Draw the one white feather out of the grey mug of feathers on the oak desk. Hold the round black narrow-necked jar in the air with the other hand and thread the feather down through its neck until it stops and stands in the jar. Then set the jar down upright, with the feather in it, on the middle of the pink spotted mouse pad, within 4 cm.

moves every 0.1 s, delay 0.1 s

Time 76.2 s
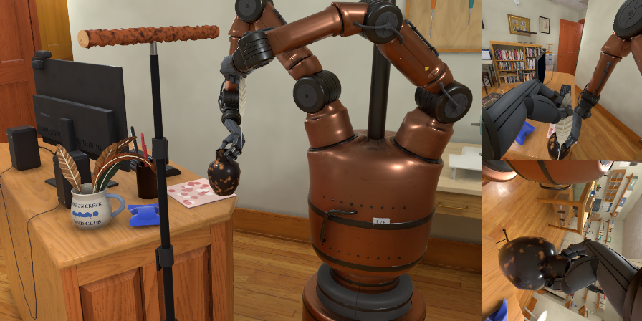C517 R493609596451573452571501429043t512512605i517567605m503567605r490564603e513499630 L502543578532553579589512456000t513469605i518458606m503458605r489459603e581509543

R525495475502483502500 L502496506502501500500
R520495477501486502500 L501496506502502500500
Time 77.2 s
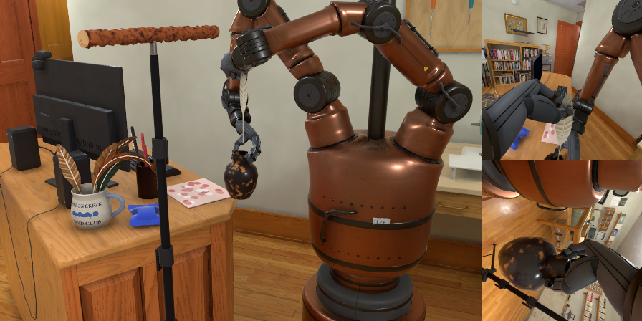C517 R502607586461573443585504447043t512512605i518567605m503567605r490564603e514496625 L502542581534551579588513454000t513469605i518458606m503458605r489459603e581509544

L497518502
L498524503499500501500
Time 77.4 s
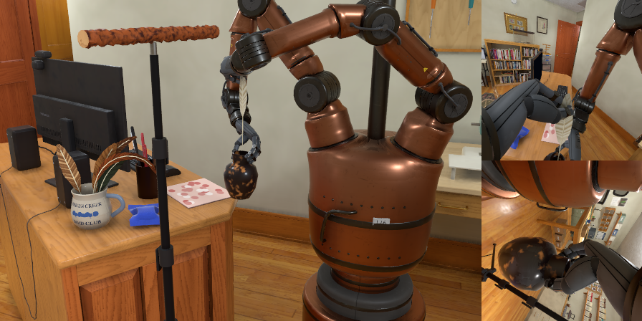C517 R502607586461573443585504447043t512512605i518567606m503567605r490564603e514496625 L501546582534551579588513454000t513469605i518458606m503458605r489459603e579511544

L500530503
L500534502
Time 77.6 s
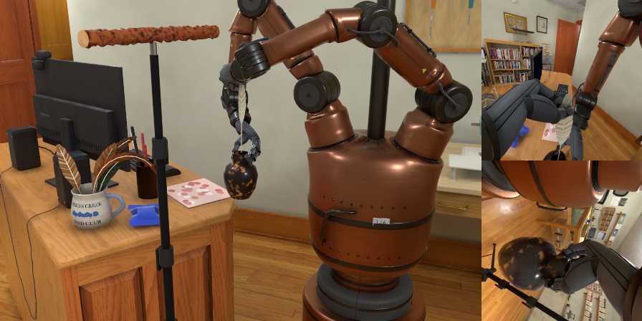C517 R502607586461573443585504447043t512512605i518567606m503567605r490564603e514496625 L501552583534552579588513454000t513469605i518458606m503458605r489460603e578512543

L500537502
L500539502
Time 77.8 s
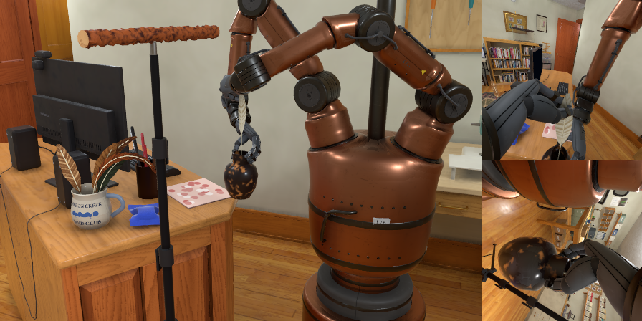C517 R502607586461573443585504447043t512512605i518567606m503567605r490564603e514496625 L501561583533552579588513454000t513469605i518458606m503458605r489460603e576515543

L501540502
L500539501
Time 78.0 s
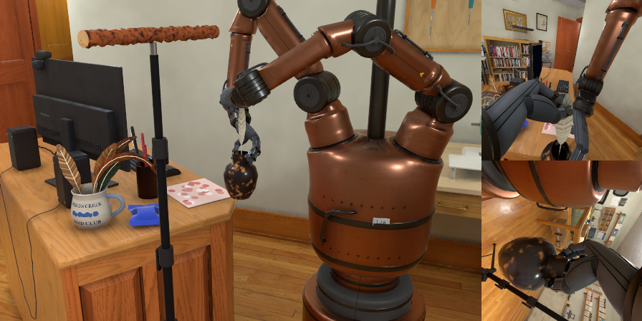C517 R502607586461573443585504447043t512512605i518567606m503567605r490564603e514496625 L501569583533552579588513454000t513469605i518458606m503458605r489460603e574519542

Rt503538487 L500531501e492516494
L500522501
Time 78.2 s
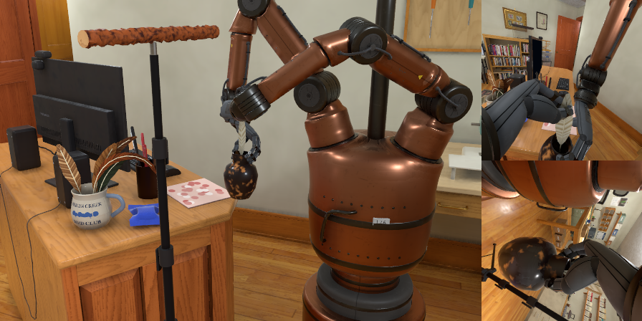C517 R502607586461573443585504447043t512512605i518567606m503567605r490564603e514496625 L501577584533552579588513454000t513469605i518458606m503458605r489460603e572522541

L501512501
hold
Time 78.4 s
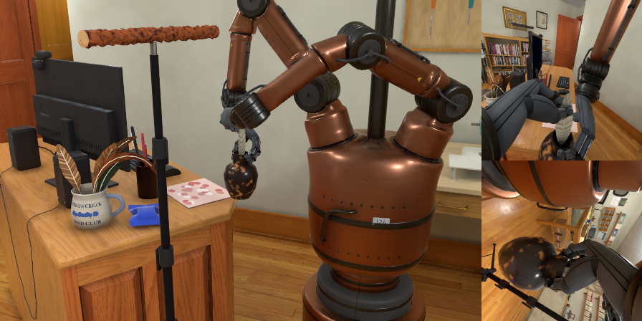C517 R502607586461573443585504447043t513512605i518567606m503567605r490564603e514496625 L501580584533552579588513454000t513469605i518458606m503458605r489460603e572524540

hold
hold
hold
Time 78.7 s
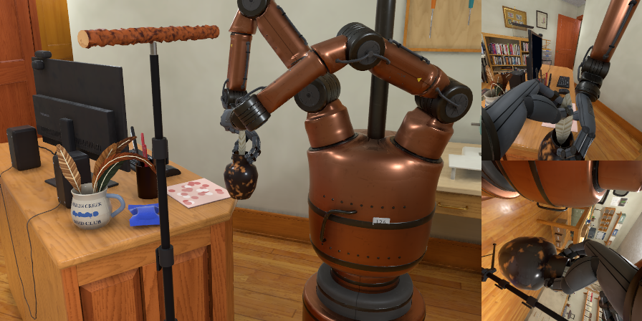C517 R502607586461573443585504447043t513512605i518567606m503567605r490564603e514496625 L501580584533552579588513454000t513469605i518458606m503458605r489460603e572524540

hold
L500500500
L500503500
L500505500
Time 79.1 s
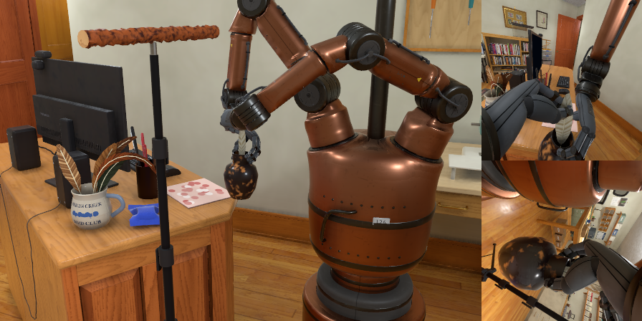C517 R502607586461573443585504447043t513512605i518567606m503567605r490564603e514496625 L501580584533552579588513454000t513469605i518458606m503458605r489460603e571524540

L501505500
L501505500
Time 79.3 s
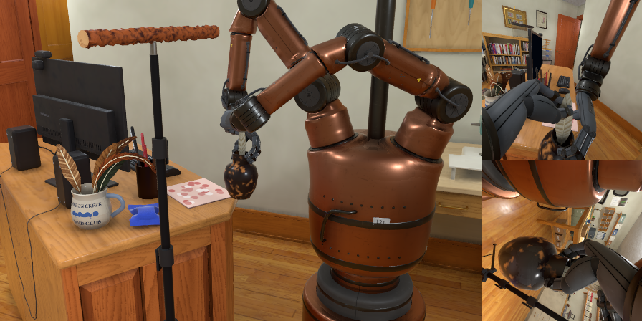C517 R502607586461573443585504447043t513512605i518567606m503567605r490564603e514496625 L501581584533552579588513454000t513469605i518458606m503458605r489460603e571525540

L500505500t499483493i499506497r501502499
L500499500
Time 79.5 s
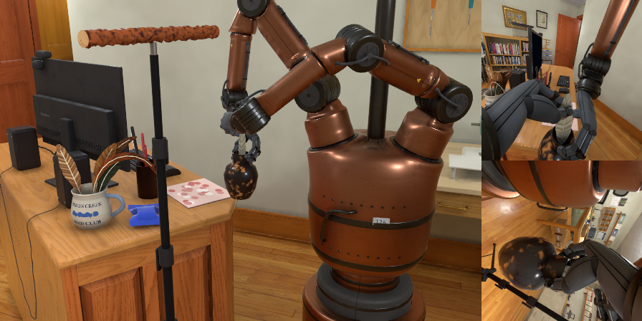C517 R502607586461573443585504447043t513512605i518567606m503567605r490564603e514496625 L501582584533552579588513454000t513468605i518458606m503458605r489460603e571526540

hold
hold
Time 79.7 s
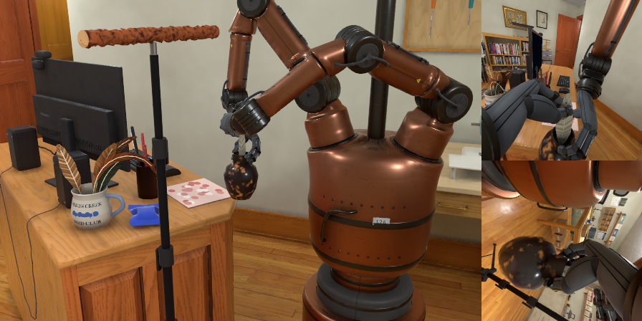C517 R502607586461572443585504447043t513512605i518567606m503567605r490564603e514496625 L501582584533552579588513454000t513469605i517458605m503458605r490460602e571525540

L501500500
hold
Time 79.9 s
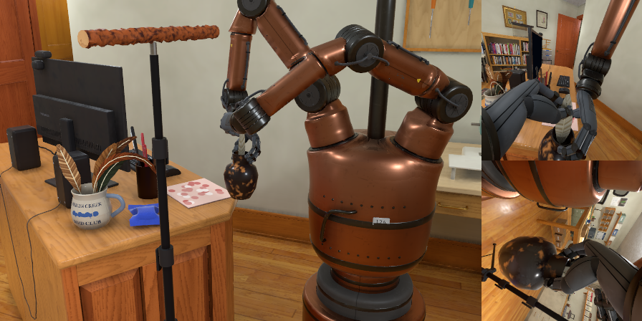C517 R502607586461573443585504447043t513512605i518567606m503567605r490564603e514496625 L501582584533552579588513454000t513469605i517458605m503459605r490460602e571525540

hold
Lt499484494i500505498r500501500
Lt499493498i500502500m500502499r500501500
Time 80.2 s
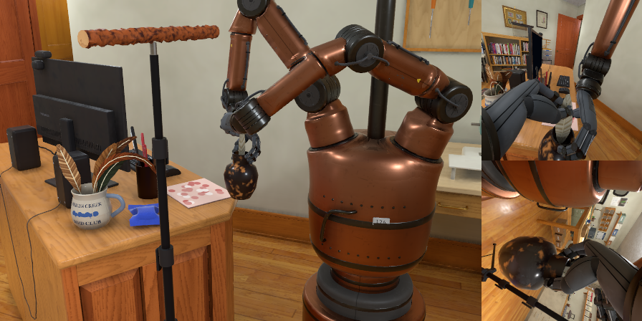C517 R502607586461573443585504447043t513512605i518567606m503567605r490564603e514496625 L501582584533552579588513454000t513469605i517458605m503459605r490460602e571525540

Lt500501500i500499500m500499500r500499500
Lt500502500i500497501m500497500r500497500
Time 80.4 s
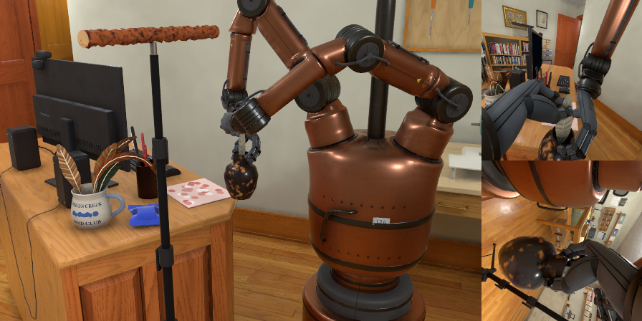C517 R502607586461573443585504447043t513512605i518567606m503567605r490564603e514496625 L501582584533552579588513454000t513470605i518458605m503458605r490460603e571525540

Lt500504500i500495501m500495500r500495500
Lt500511499i500481501m500486500r500485500
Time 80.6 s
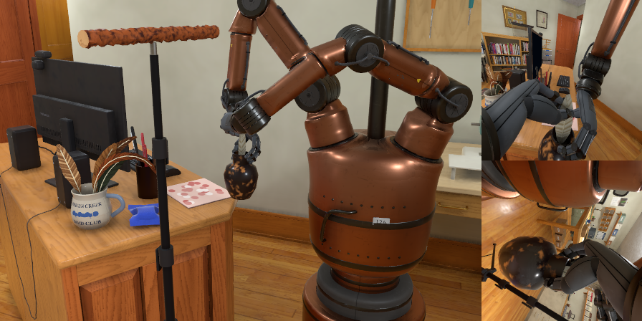C517 R502607586461573443585504447043t513512605i518567606m503567605r490564603e514496625 L501582584533552579588513454003t513472605i517456606m503456605r490457602e571525540

Lt500513499i500482499r500481501
Lt500507499i500488498m500489500r500487500
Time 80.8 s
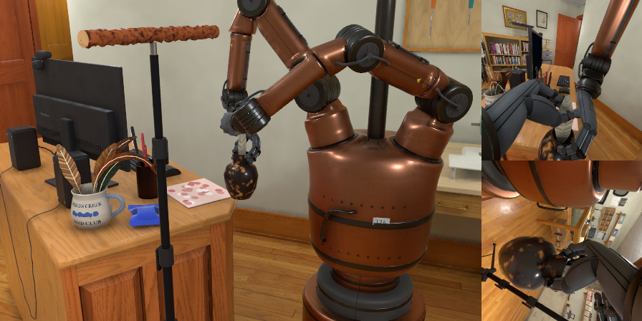C517 R502607586461573443585504447043t513512605i518567606m503567605r490564603e514496625 L501582584533552579588513454022t513480605i517444607m503446605r490446603e571525540

Lt500501500m500494500
Li500499500
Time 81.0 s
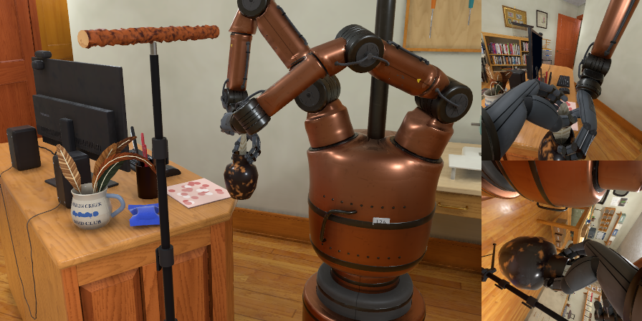C517 R502607586461573443585504447043t513512605i518567606m503567605r490564603e514496625 L501582584533552579588513454028t513482604i518440605m503442605r490441603e571525540

hold
hold
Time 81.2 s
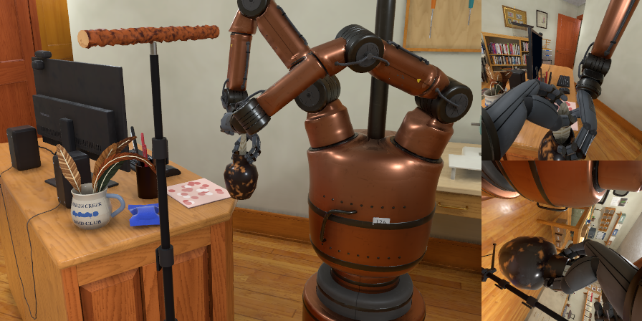C517 R502607586461573443585504447043t513512605i518567606m503567605r490564603e514496625 L501582584533552579588513454028t513481605i518440605m503440605r490440603e571525540

L500499500
L498496495
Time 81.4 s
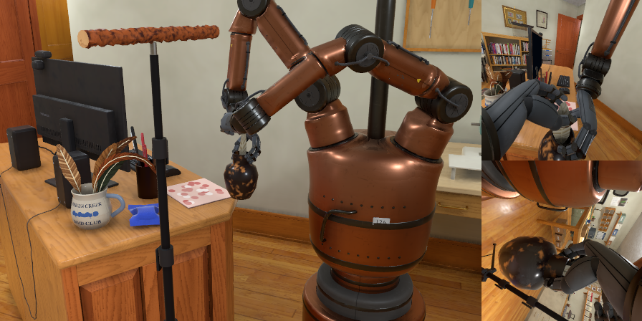C517 R502607586461573443585504447043t513512605i518567606m503567605r490564603e514496625 L501582584533552579588513454028t513481605i518440605m503440605r490440603e571525540

L495492488
L492487481
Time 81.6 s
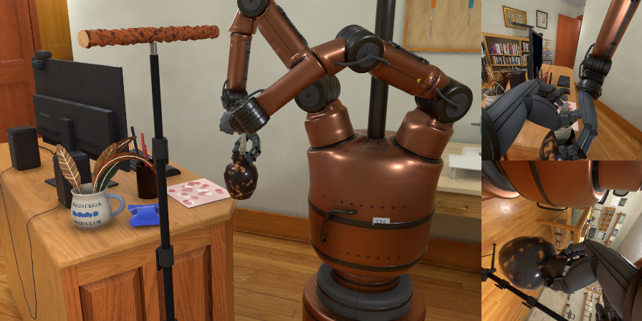C517 R502607586461572443585504447043t513512605i518567606m503567605r490564603e514496625 L500580581533552579588513454028t513481605i518440605m503440605r490440603e571526540

L491483478
R498500505500502500500 L491476479
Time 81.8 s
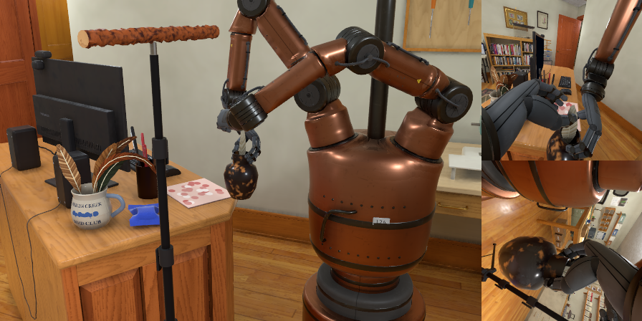C517 R502607586461573443585504447043t513512605i518567606m503567605r490564603e514496625 L498577577533552579588513454028t513481605i518440605m503440605r490440603e571527539

R493501512500505499500 L490468482
R486503524500508498500 L490462485
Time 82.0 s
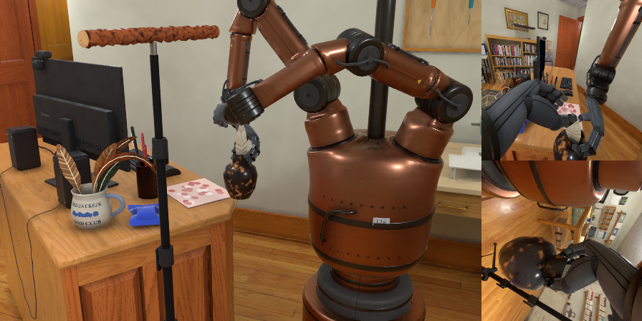C517 R501607588460573445583504444043t513512605i518567606m503567605r490564603e514497626 L495570572533552579588513454028t513481605i518440605m503440605r490440603e571527538

R479506535500512498500 L490459486
R474507542500513499500 L492464489
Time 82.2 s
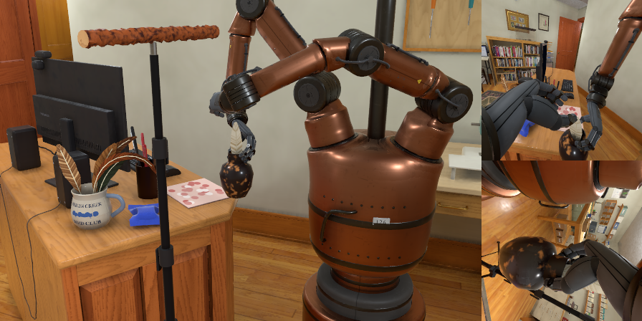C517 R496609595456574448578502437043t513512605i518567606m503567605r490564603e513499629 L493561569533552579588513454028t513481605i518440605m503440605r490440603e570528539

R473507543500511499500 L494473492
R472508543500509499500 L497484495
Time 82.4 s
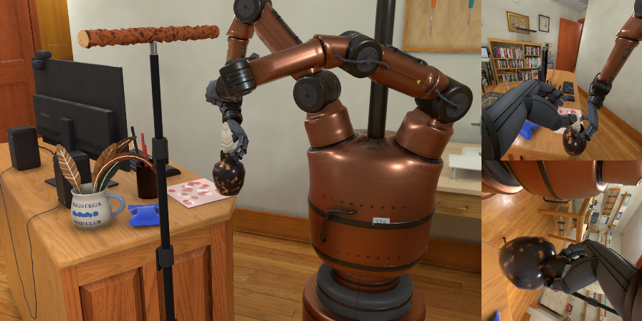C517 R490610605453574452572501431043t513512605i518567606m503567605r490564603e511502632 L492555567533552579588513454028t513481605i518440605m503440605r490440603e570529539

R471508543500507500500 L499494498
R471507543500506501500 L500498500
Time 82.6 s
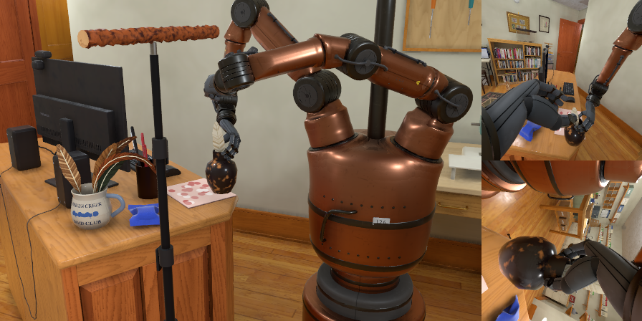C517 R483612614450574455568501427043t513512605i518567606m503567605r490564603e509506636 L491554567533552579588513454028t513481605i518440605m503440605r490440603e569530539

R471506542500504501500
R470506542500502500500
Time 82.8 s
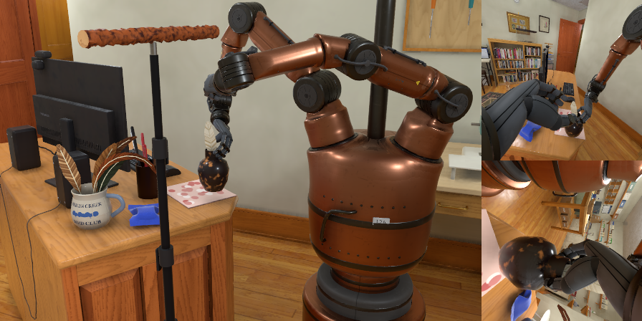C517 R477614623449574456566501425043t513512605i518567606m503567605r490564603e507510640 L491554567533552579588513454028t513481605i518440605m503440605r490440603e569530539

R470506542
R474508536501501500500
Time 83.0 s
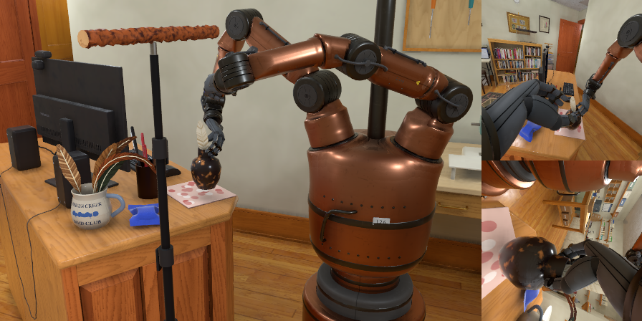C517 R470616633449574456566501425043t513512605i518567606m503567605r490564603e504516643 L491554567533552579588513454028t513481605i518440605m503440605r490440603e569530539

R480510527
R489511515
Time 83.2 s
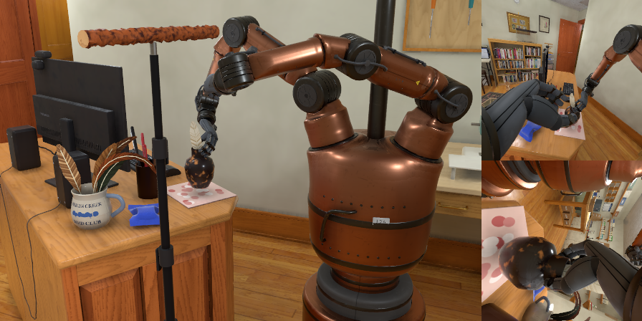C517 R465618639449574457565501424043t513512605i518567606m503567605r490564603e502521646 L491554567533552579588513454028t513481605i518440605m503440605r490440603e569530539

R496510506
R500506501
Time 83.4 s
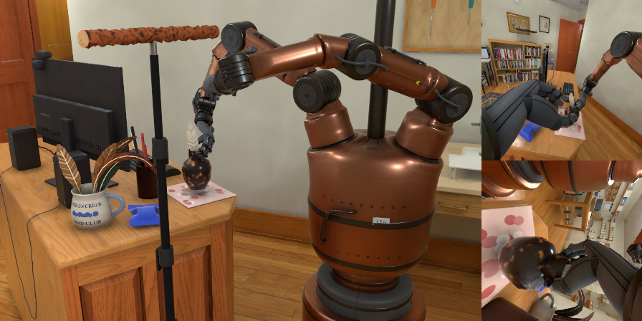C517 R464621640449574457565501424043t513512605i518567606m503567605r490564603e501524647 L491554567533552579588513454028t513481605i518440605m503440605r490440603e569530539

hold
hold
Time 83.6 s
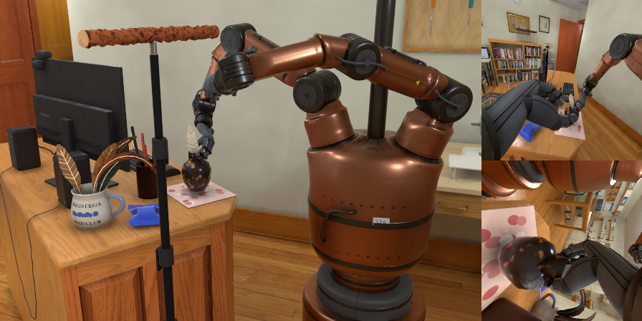C517 R464621640448574457565501424043t513512605i518567606m503567605r490564603e501524647 L491554567533552579588513454028t513481605i518440605m503440605r490440603e569530539

hold
R500499500
hold
R500500500
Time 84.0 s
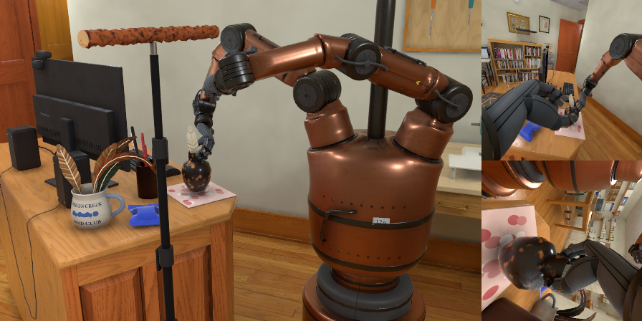C517 R464621640448574457565502424043t513512605i518567606m503567605r490564603e501524647 L491554567533552579588513454028t513481605i518440605m503440605r490440603e569530539

R501503500
R501504500
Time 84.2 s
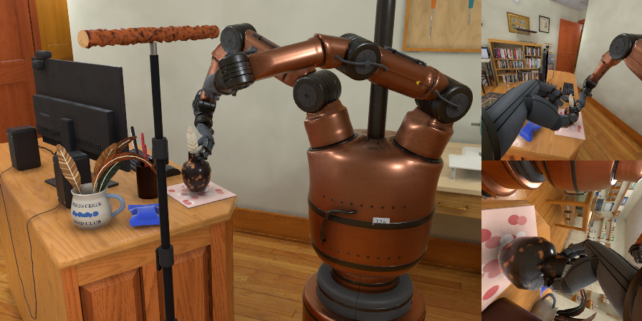C517 R464622640448574457565502424043t513512605i518567606m503567605r490564603e501525647 L491554567533552579588513454028t513481605i518440605m503440605r490440603e569530539

R501505500
R501505500
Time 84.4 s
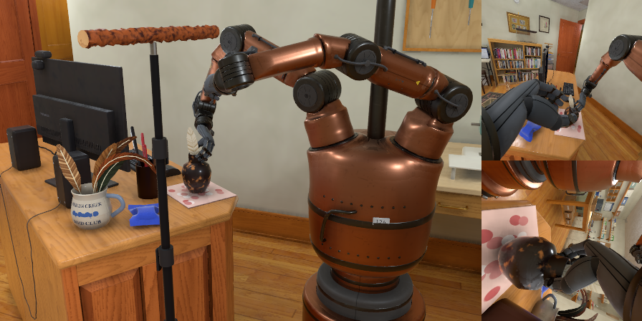C517 R464623640448574457565502424043t513512605i518567606m503567605r490564603e501526648 L491554567533552579588513454028t513481605i518440605m503440605r490440603e569530539

R501505500
R500498501
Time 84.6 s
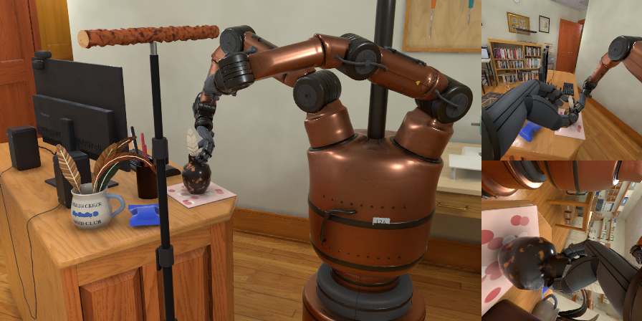C517 R464624640448574457565501424043t512512605i518567605m503567605r490564603e500526648 L492554567533552579588513454028t513481605i518440605m503440605r490440603e569530539

hold
R500499500
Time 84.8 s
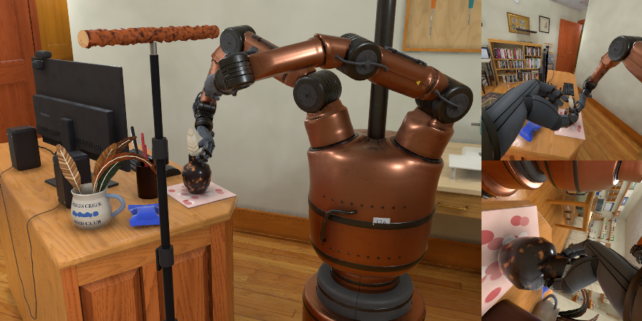C517 R464624640448574457565502424043t512512605i518567606m503567605r490564603e501526648 L491554567533552579588513454028t513481605i518440605m503440605r490440603e569530539

hold
hold
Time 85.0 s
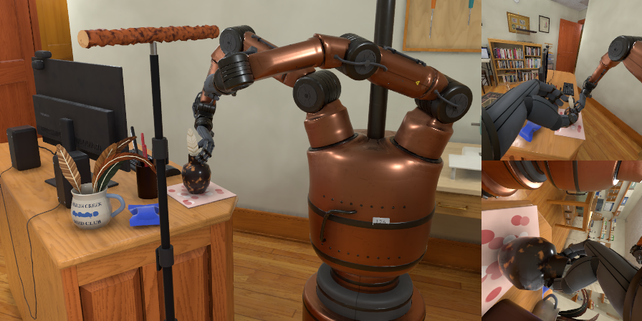C517 R464624640448574457565502424043t512512605i518567606m503567605r490564603e500526648 L491554567533552579588513454028t513481605i518440605m503440605r490440603e569530539

hold
Rt501526494i499485498m500492499r500496499
Rt500506500i500496500m500498500r500499500
Rt500498500i500501500m500501500r500502500
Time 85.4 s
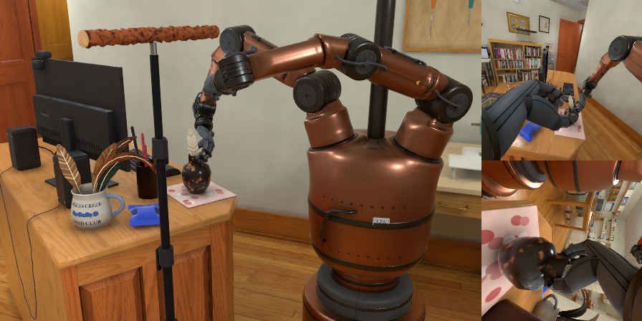C517 R464624640448574457565502424045t513511605i518568606m503568605r489565603e500526648 L491554567533552579588513454028t513481605i518440605m503440605r490440603e569530539

Rt500497500i500503500m500503500r500504500
Rt500493499i500507500m500507500r500508500
